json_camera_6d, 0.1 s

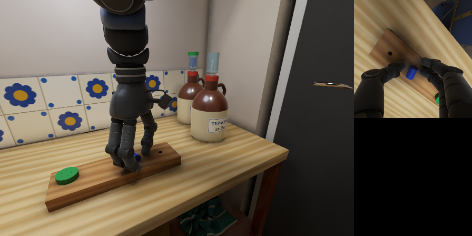R -93 90 393, 0 93 37, -37 34 -87, 37, tips 0 -30 177, 15 29 178, -15 29 178. Base. Head 23 21. Camera 277, 0 -93 -36
{"arm": {"position": [-0.093, 0.090, 0.393], "rotation": [0.929, 0.139, -0.342, -0.369, 0.339, -0.865], "gripper": 0.037, "thumb": [0.000, -0.030, 0.177], "index": [0.015, 0.029, 0.178], "middle": [-0.015, 0.029, 0.178]}, "base": [0.000, 0.000, 0.000], "head": [0.399, 0.370]}

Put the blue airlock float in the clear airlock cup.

{"arm": {"position": [-0.094, 0.091, 0.394], "rotation": [0.929, 0.139, -0.343, -0.370, 0.339, -0.865], "gripper": 0.026, "thumb": [0.000, -0.022, 0.175], "index": [0.015, 0.022, 0.177], "middle": [-0.015, 0.022, 0.177]}, "base": [0.000, 0.000, 0.000], "head": [0.398, 0.372]}
